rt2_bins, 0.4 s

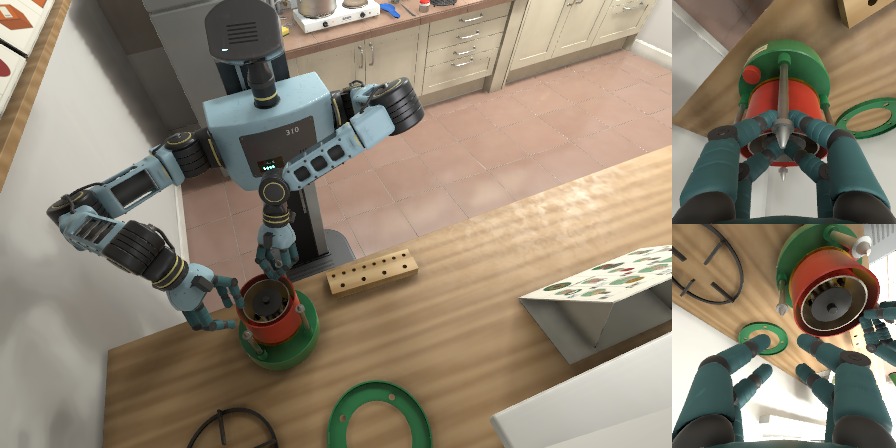R 512 -228 1025, 24 34 -91, -82 58 0, 26, tips 18 -21 131, 19 21 131, -19 21 131, -19 -21 131. L 392 -117 928, 33 -27 -90, 63 78 -1, 7, tips 19 10 131, 19 -12 131, -19 -6 130, -19 6 130. Base. Camera 880 -77 1650, -61 15 -78, 35 93 -9

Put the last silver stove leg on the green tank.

0 128 128 128 128 128 128 196 128 128 128 128 128 128 128 128 128 128 128 128 128 128 124 128 128 128 255 128 127 127 128 129 128 128 129 127 128 126 127 128 128 128
